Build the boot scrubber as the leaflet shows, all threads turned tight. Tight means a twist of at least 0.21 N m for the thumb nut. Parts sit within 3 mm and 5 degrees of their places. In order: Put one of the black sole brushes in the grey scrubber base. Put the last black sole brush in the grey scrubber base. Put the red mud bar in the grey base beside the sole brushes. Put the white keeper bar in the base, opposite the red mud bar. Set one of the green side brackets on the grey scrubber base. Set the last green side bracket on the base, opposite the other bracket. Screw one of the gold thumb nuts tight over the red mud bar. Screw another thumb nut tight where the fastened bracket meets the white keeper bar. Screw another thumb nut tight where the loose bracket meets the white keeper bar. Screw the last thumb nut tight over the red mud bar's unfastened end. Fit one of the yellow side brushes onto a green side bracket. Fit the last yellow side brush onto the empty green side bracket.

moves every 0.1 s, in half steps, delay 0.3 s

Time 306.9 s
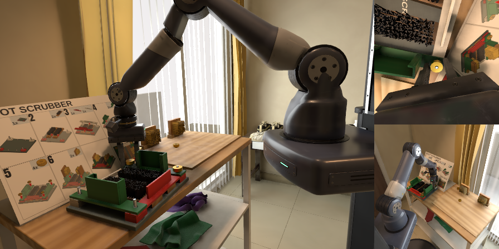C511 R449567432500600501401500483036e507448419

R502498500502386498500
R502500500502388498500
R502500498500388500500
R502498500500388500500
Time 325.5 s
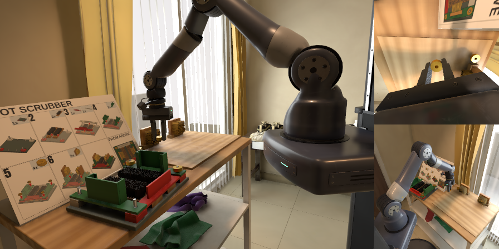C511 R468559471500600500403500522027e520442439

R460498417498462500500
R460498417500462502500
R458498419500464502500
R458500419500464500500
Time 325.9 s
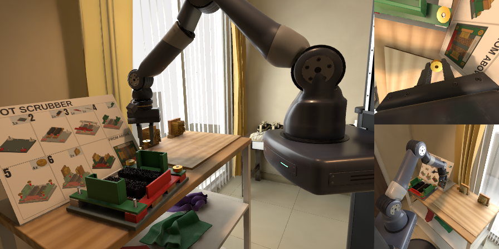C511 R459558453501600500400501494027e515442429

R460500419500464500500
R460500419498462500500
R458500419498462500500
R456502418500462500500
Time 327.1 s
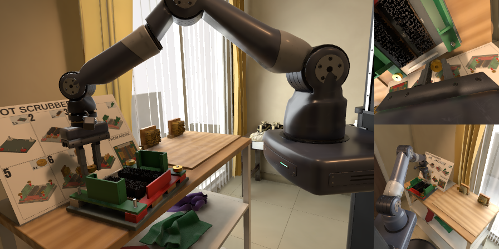C511 R428560398501600501437501422027e498459398

hold
hold
R502498502
R502498500
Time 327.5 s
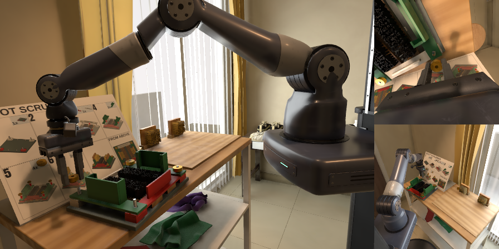C511 R423561390501600500439501421027e497463396

R511502494
R522504487500500502500
R524504488
R518502491
R509504495
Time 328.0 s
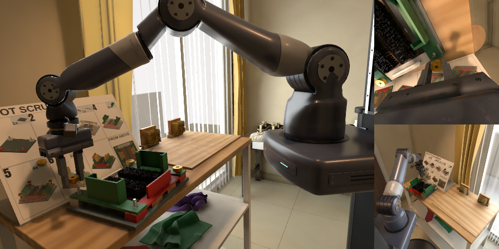C511 R424561389501600500439501421027e497462395

R504504499
R502506500
R502508502
R502510502
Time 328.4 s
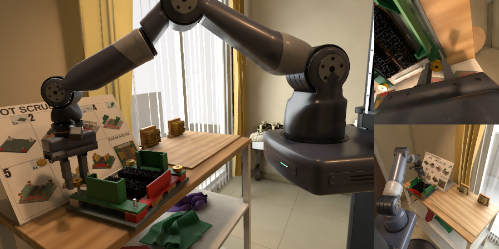C511 R427563387500600500439500421027e499460394

R502512500
hold
hold
hold
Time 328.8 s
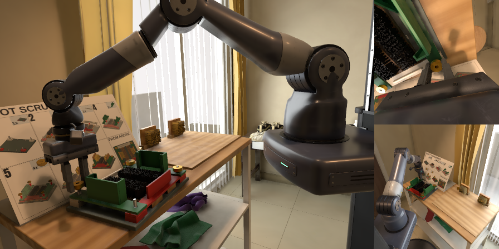C511 R427565388500600500439500421027e498460394

hold
hold
R502498502
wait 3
R502498502500454500500
R504498503500408500500
R504498501500390500500
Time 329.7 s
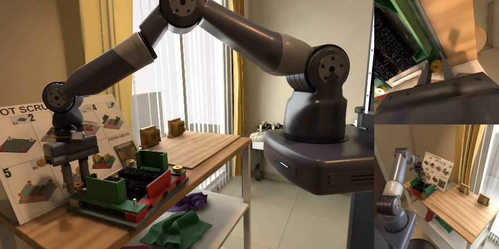C511 R427565388500600500439500421027e498461394

R502498500500392500500
R502498500500390500500
R502498502500390500500
R502498502502392500500
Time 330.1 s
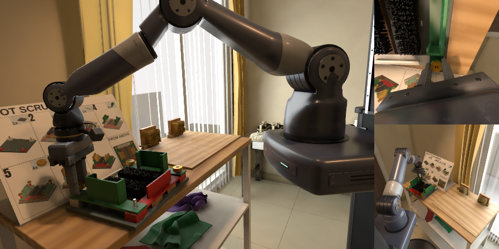C511 R427565388501600500509500400027e498461394

R502498502502390500500
R502498500500392500500
R502498500500392500500
R502498500500388500500
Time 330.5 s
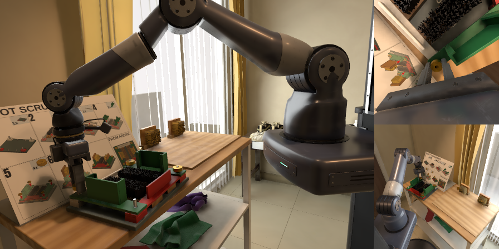C511 R427565388501600500579499439027e498461394

R502498500500390500500
R502498502500390500500
R502498502500398500500
R502502500500436500500
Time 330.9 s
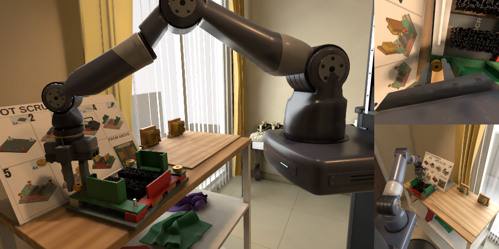C511 R427565388501600501599499516027e498461394

R504506501
R502506500
R502504502500508500500
R504502503500546500500
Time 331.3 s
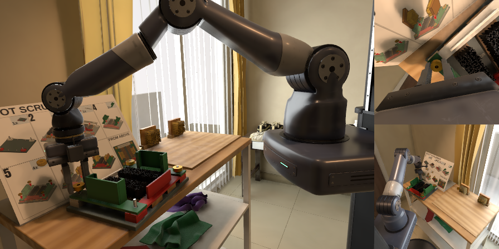C511 R427566388501600501580498561027e498461394

R504502503500588500500
R504502503500606500500
R504502503500612500500
R504502503500612500500
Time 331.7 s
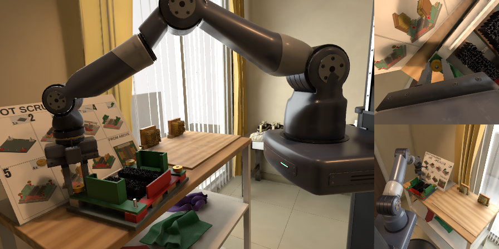C511 R427566388501600501591499541026e497462394

R504502501500614500500
R504502501500610500500
R504502501500614500500
R504502503498614500500
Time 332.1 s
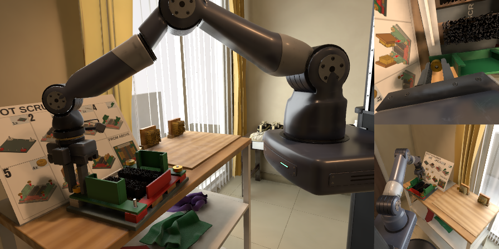C511 R427566388501600501592499461026e497462394

R502502502498614500500
R502502502500614500500
R502502502500612500500
R502502502500612500500
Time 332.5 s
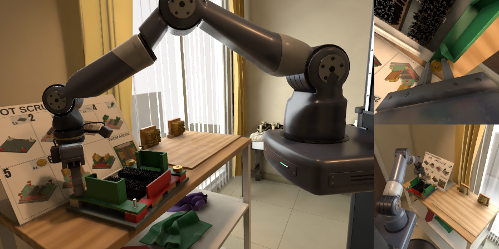C511 R427566388501600500523500403026e497462394

R502502502500614500500
R502502502500614502500
R502502502500612502500
R502502502500614500500
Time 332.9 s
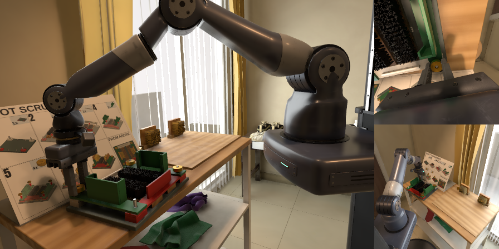C511 R427566388501600500444500417026e497462394

R502502502498612500500
R502502502500614502500
R502502502500614502500
R504502503500612502500
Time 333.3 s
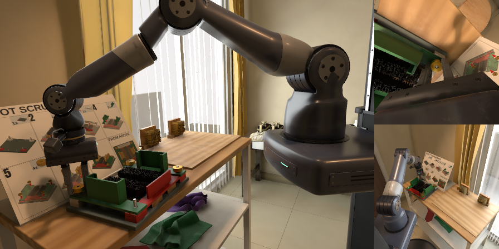C511 R427567388500600501403500475026e498462394

R504502503500612502500
R504502503500612502500
R504502503500604500510
R504502503500566500500
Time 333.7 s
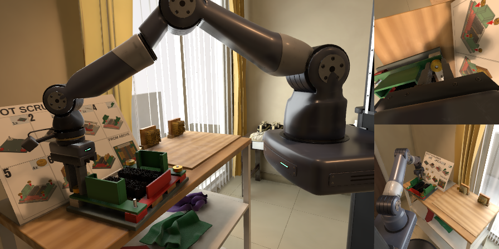C511 R427567388500600501423500564026e498462394

R504502503500528500500
hold
hold
hold
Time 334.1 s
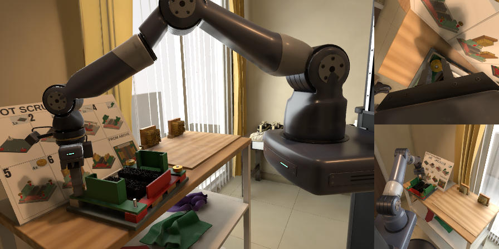C511 R427567388500600501463499593026e498462394

hold
hold
hold
R500498500500454502500
